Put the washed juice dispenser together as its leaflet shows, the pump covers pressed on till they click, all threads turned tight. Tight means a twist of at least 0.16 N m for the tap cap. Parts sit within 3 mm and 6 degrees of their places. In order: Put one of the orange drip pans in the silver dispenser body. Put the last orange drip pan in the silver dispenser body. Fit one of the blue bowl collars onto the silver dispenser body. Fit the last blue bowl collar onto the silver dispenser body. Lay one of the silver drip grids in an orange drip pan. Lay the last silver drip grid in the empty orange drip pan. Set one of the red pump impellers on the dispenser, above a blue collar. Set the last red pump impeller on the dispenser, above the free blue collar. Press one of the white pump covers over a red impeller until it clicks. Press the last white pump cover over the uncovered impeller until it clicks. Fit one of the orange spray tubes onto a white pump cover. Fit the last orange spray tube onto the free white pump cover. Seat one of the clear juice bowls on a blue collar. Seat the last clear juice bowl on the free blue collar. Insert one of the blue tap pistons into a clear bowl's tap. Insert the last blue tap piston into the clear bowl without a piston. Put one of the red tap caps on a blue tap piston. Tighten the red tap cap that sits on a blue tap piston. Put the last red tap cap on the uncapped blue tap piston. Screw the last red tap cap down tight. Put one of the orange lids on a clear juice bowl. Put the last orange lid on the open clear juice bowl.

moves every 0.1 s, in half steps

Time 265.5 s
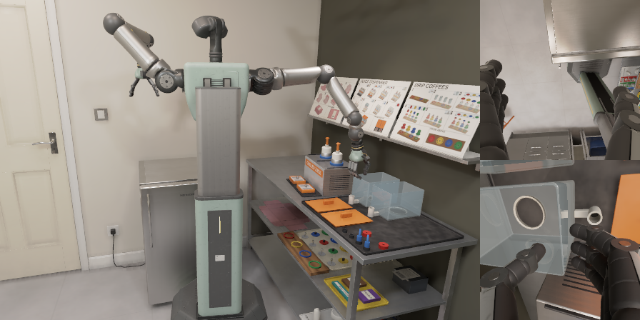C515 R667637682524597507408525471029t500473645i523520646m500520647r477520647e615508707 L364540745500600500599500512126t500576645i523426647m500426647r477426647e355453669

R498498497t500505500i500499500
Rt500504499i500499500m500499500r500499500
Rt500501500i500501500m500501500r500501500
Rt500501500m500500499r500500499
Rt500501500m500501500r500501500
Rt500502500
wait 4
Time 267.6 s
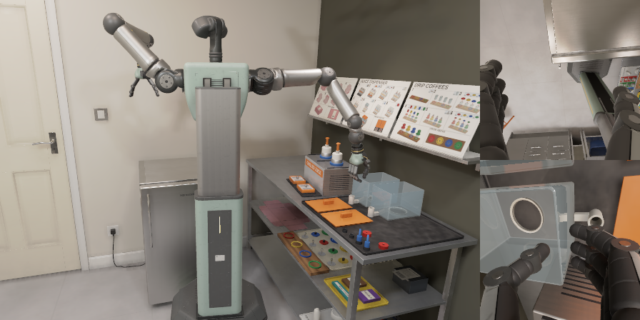C515 R668643681524597507408525471024t500478645i523520647m500520647r477520647e616512703 L363540745500600500599500512126t500576645i523426647m500426647r477426647e355453669

R499546498
R499546498
R499542498
R498538497
R497532500
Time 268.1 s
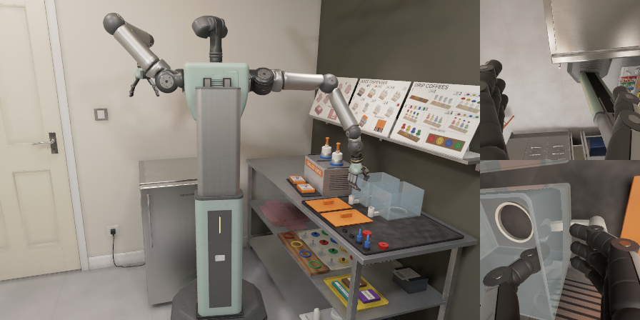C515 R668655681524597507408525471024t500478645i523520647m500520647r477520647e617521696 L363540745500600500599500512126t500576645i523426647m500426647r477426647e355453670

R499524498
R499520498
R498518497
R499508498
hold
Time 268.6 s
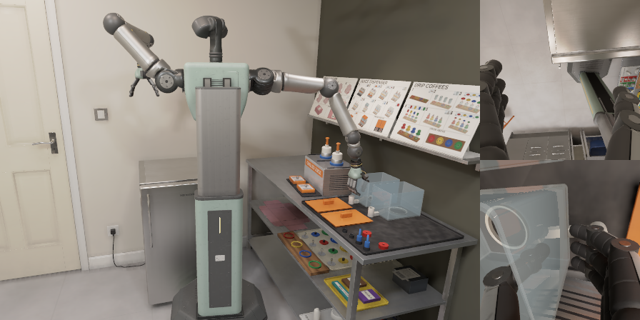C515 R668661681524597507408525471024t500478645i523520647m500520647r477520647e617525692 L364540745500600500599500512126t500576645i523426647m500426647r477426647e355453670

hold
Rt500501500i500498500m500498500r500498500
Rt500504500i500495500m500495500r500495500
hold
Rt500504500i500495500m500495500r500495500
Rt500504500i500495500m500495500r500495500
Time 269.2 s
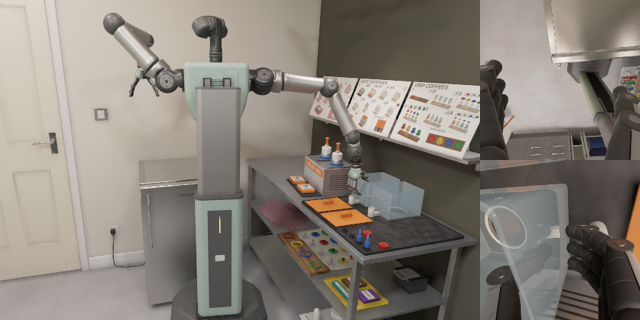C515 R668661681524597507408525471016t500482645i523516647m500516647r477516647e617525693 L363540745500600500599500512126t500576645i523426647m500426647r477426647e355453670

Rt500504500i500495500m500495500r500495500
Rt500504500i500495500m500495500r500495500
Rt500504500i500495500m500495500r500495500
Rt500504500i500495500m500495500r500495500
Rt500504500i500495500m500495500r500495500
